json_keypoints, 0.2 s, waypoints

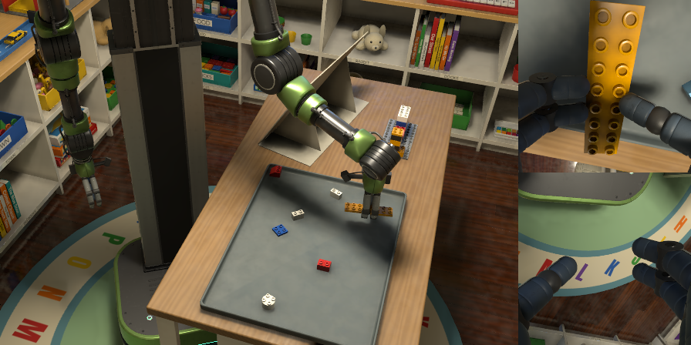R -77 -252 627, 38 8 -92, 90 19 39, 45, tips 0 -32 145, 12 30 147, -12 30 147. L 373 490 846, 3 -1 -100, -92 39 -3, 21, tips 0 19 129, 12 -19 130, -12 -19 130. Base. Camera 1442 -87 1989, -73 19 -65, 24 97 1
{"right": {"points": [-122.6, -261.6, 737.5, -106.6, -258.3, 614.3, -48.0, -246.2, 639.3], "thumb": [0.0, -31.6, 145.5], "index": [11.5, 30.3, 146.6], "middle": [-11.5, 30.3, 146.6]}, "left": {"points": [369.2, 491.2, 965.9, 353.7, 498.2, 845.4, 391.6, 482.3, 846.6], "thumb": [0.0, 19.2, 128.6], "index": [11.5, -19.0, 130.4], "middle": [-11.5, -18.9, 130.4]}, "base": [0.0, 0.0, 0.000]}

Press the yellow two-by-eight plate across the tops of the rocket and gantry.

{"right": {"points": [-123.0, -261.6, 737.4, -107.1, -258.4, 614.1, -48.0, -246.2, 639.4], "thumb": [0.0, -32.5, 145.2], "index": [11.5, 30.7, 146.7], "middle": [-11.5, 30.7, 146.7]}, "left": {"points": [338.2, 512.1, 972.2, 328.1, 512.0, 851.9, 354.4, 513.1, 852.6], "thumb": [0.0, 14.8, 126.6], "index": [11.5, -15.8, 129.3], "middle": [-11.5, -15.7, 129.3]}}
